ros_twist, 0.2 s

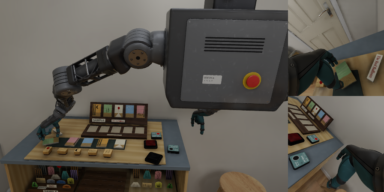R 394 -60 123, -1 0 -100, 94 34 -1, 53, tips 15 0 124, 15 93 125, 6 44 74, -10 40 66. L 360 763 55, 1 1 -100, 42 -91 0, 59, tips 15 -10 124, 24 -83 125, 6 -84 126, -10 -41 66. Base. Camera -620 209 652, 95 3 -33, 4 -100 2

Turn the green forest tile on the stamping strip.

right_twist: {linear: {x: 0.000, y: 0.000, z: 0.000}, angular: {x: 0.00, y: 0.00, z: 0.00}}
right_gripper: {position: 0.053}
right_thumb: {thumb_x: 0.000, thumb_y: 0.000, thumb_z: 0.000}
right_index: {index_x: 0.000, index_y: 0.000, index_z: 0.000}
right_middle: {middle_x: 0.000, middle_y: 0.000, middle_z: 0.000}
right_ring: {ring_x: 0.000, ring_y: 0.000, ring_z: 0.000}
left_twist: {linear: {x: 0.000, y: 0.000, z: 0.000}, angular: {x: -0.01, y: 0.00, z: 0.02}}
left_gripper: {position: 0.059}
left_thumb: {thumb_x: 0.000, thumb_y: 0.000, thumb_z: 0.000}
left_index: {index_x: 0.000, index_y: 0.000, index_z: 0.000}
left_middle: {middle_x: 0.000, middle_y: 0.000, middle_z: 0.000}
left_ring: {ring_x: 0.000, ring_y: 0.000, ring_z: 0.000}
cmd_vel: {linear: {x: 0.000, y: 0.000}, angular: {z: 0.00}}
